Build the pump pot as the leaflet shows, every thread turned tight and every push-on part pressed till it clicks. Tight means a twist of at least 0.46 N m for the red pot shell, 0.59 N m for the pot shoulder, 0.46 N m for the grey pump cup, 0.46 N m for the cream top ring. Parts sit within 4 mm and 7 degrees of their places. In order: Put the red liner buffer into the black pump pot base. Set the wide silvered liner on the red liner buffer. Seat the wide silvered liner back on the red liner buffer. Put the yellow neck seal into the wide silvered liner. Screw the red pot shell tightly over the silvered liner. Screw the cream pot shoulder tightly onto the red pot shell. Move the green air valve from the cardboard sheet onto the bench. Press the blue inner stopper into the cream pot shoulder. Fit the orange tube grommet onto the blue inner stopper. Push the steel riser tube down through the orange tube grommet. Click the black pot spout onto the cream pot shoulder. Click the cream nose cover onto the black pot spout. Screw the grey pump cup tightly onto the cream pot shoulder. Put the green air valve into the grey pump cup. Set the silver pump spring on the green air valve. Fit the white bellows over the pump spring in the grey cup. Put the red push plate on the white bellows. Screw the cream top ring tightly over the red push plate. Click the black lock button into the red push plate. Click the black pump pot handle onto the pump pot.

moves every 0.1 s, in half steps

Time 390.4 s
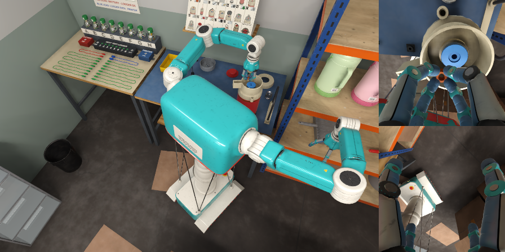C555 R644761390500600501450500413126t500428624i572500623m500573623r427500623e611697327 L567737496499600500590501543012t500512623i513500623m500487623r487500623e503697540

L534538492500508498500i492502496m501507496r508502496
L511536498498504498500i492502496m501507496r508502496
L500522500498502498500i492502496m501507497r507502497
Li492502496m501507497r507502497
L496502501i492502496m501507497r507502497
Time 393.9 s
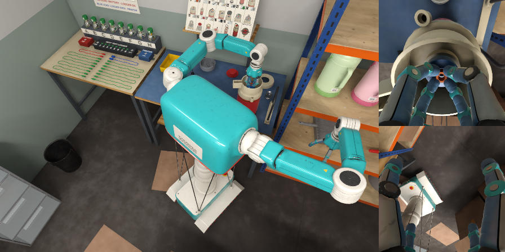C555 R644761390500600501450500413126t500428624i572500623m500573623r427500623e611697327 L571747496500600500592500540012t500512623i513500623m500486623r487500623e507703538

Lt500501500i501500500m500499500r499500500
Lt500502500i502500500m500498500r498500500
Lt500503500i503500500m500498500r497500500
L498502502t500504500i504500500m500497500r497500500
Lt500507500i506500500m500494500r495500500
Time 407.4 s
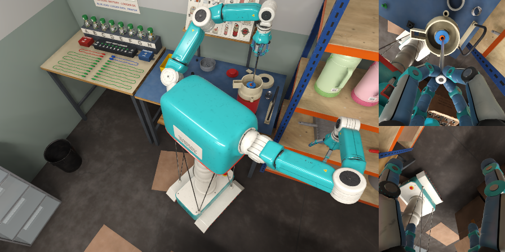C555 R644761390500600501450501413126t500428624i572500623m500573623r427500623e611697327 L571693494500600500560500580010t500511624i512500623m500487623r488500622e500660520

Lt501484491i479500487m503522487r519500488
Lt501484491m503522487
Lt501485491m503522486
Lt501485491m503522486
L496502501t501485491m503522486
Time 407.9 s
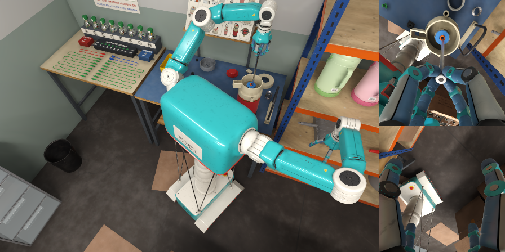C555 R644761390500600501450501413126t500428624i572500623m500573623r427500623e611697327 L571693494500600500560500580010t500511623i512500623m500487623r488500622e501660520

L496500501t501487492i481500489m503519489r516500491
L496492501t501487493i482500490m503519490r515500492
L496486501m503519489r515500491
L496490501t501487493m503519489
Lt501487493m503519489
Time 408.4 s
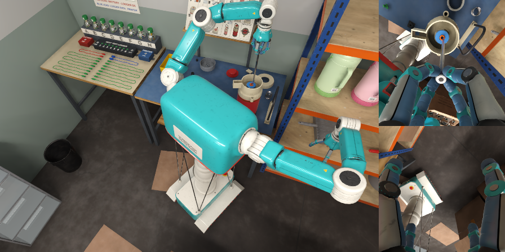C555 R644761390500600501450501413126t500428624i572500623m500573623r427500623e611697327 L571691495500600500560500580010t500511623i512500623m500487624r488500622e501659519

Lt501487493m503519489
Lt501487493m503519489
L494502499t501487493m503519489
L494504497t501487493m503519489
L494506497t501487493m503519489
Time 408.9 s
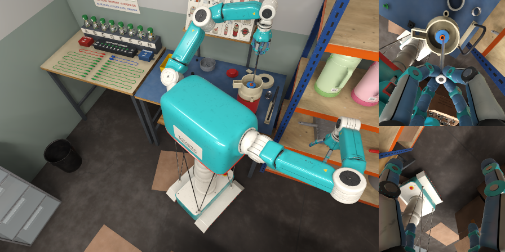C555 R644761390500600501450500413126t500428624i572500623m500573623r427500623e611697327 L571691494500600500560500580010t500511623i512500623m500487624r488500622e501659519

L496508499t501487493m503519489
L496508501t501487493i481500489m503519489
L496508501t501487493m503519489
L496510501t501487493m503519489
L496510501t501487493m503519489
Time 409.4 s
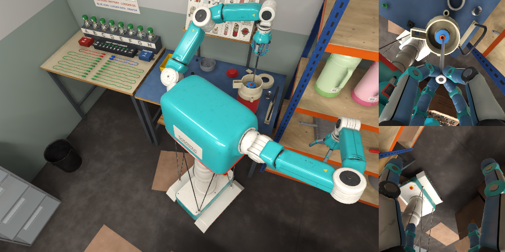C555 R644761390500600501450500413126t500428624i572500623m500573623r427500623e611697327 L571693494500600500560500580010t500511623i512500623m500487624r488500622e501660520

L496508501t501486493m503519489
R497500504 L496502501t501484491i478500487m504522487r518500489
L496500501t501484491m504522487
Lt501485491m504522487
Lt501485491m504522487
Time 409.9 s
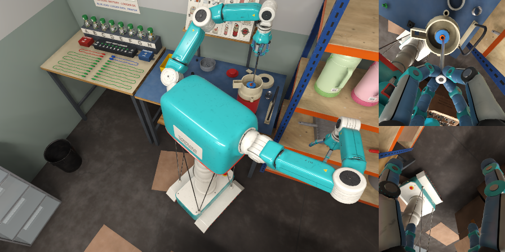C555 R644761390500600501450500413126t500428624i572500623m500573623r427500623e611696327 L571693494500600500560500580010t500511624i512500623m500487624r488500622e501660520

Lt501485491m504522487
Lt501485491m504522487
L496498501t501485491m504522486
L496490501t501485491m504522486
L496486501t501485491i478500486m504522486
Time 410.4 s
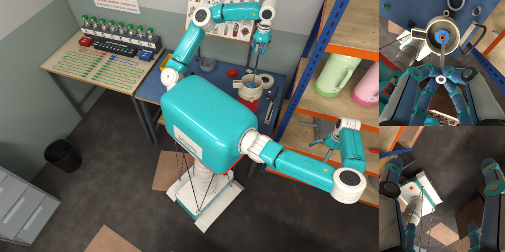C555 R644761390500600501450500413126t500428624i572500623m500573623r427500623e611696327 L571691494500600500560500580010t500511624i512500623m500487623r488500622e501659519

Lt501485491m504522486
Lt501485491m504522486
Lt501485491m504522486
Lt501485491m504522487
Lt501485491m504522487
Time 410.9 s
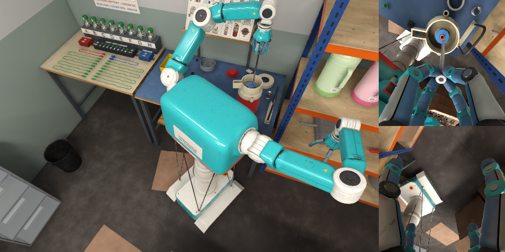C555 R644761390500600501450500413126t500428624i572500623m500573623r427500623e611696327 L571691494500600500560500580010t500511624i512500623m500487623r488500622e501659519

L493506503t501485491m504522487
L493508503t501485491m504522486
L495508503t501485491m504522486
L496508501t501485491m504522487
L496508501t501485491m504522487
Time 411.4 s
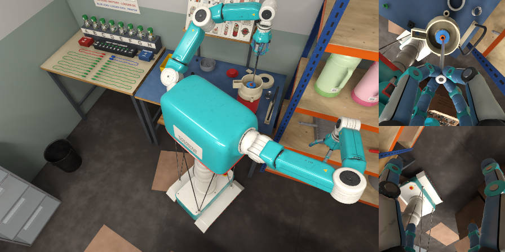C555 R644761390500600501450500413126t500428624i572500623m500573623r427500623e611696327 L570692494500600500560500580010t500511624i512500623m500487623r488500622e501660520

L496508501t501485491m504522487
L496510501t501485491m504522487
L496510501t501485491m504522486
R497500504 L496500501t501482489i475500483m504525483r521500486
L496500501t501482489m504525483
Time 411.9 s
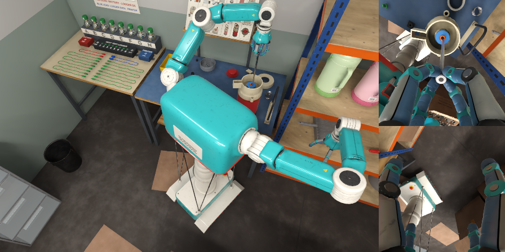C555 R644761390500600501450500413126t500428624i572500623m500573623r427500623e611696327 L571693494500600500560500580010t500510623i512500623m500487623r488500622e501660520

Lt501482489m504525483
Lt501483489m504525484
Lt501483489m504525484
Lt501482489m504525484
L496498501t501483490m504525484
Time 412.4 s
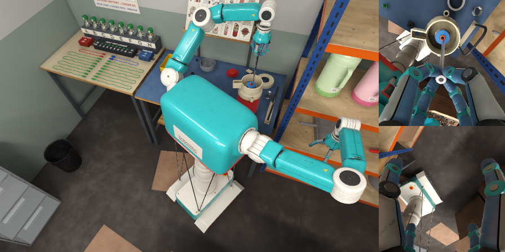C555 R644761390500600501450500413126t500428624i572500623m500573623r427500623e611696327 L570693494500600500560500580010t500510623i512500623m500487623r488500622e501660520

L496490501t501483490m504525484
L496486501t501483489m504525483
Lt501482489m504525484
Lt501482489m504525484
Lt501482489m504525484
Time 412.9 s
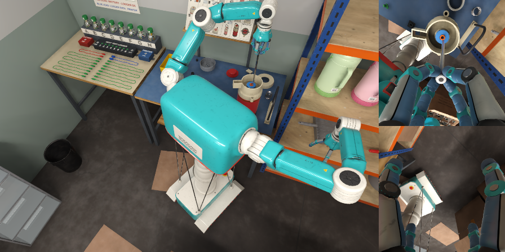C555 R644761390500600501450500413126t500428624i572500623m500573623r427500623e611696327 L570691494500600500560500580010t500510623i512500623m500487623r488500622e501659519

Lt501483489m504525484
Lt501483489m504525484
L498504500t501482489m504525484
L500506498t501483489m504525484
L500508500t501483489m504525484
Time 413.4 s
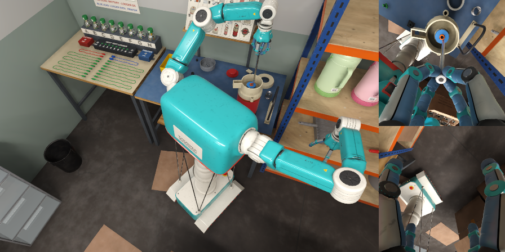C555 R644761390500600501450500413126t500428624i572500623m500573623r427500623e611696327 L571691494500600500560500580010t500511623i512500623m500487623r488500622e501659519

L498508502t501483489m504525484
L496510501t501483489m504525484
L496510501t501483489m504525484
L496508501t501483489m504525484
L496508501t501483490m504525484r520500487
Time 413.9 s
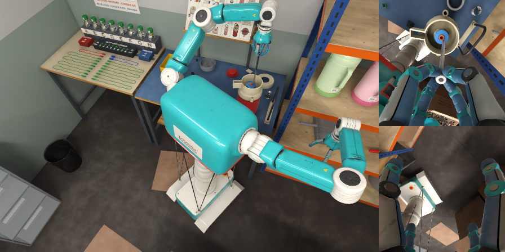C555 R644761390500600501450501413126t500428624i572500623m500573623r427500623e611696327 L571693494500600500560500580010t500511623i512500623m500487623r488500622e501660519

L496510501t501483490i476500484m504525484
L496502501t501483490m504525484
R499500504 Lt501482489m504525484
Lt501482489i475500483m504525484
Lt501483489m504525484
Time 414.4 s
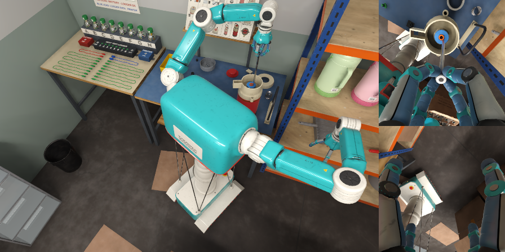C555 R645761390500600501450501413126t500428624i572500623m500573623r427500623e611696327 L571693494500600500560500580010t500511623i512500623m500487623r488500622e501660519

Lt501483490m504525484
Lt501483490i476500484m504525484
L496500501t501483490m504525484
L494490501t501482489i475500483m504525484
L494482501t501482489m504525484
L496488501t501483489m504525484
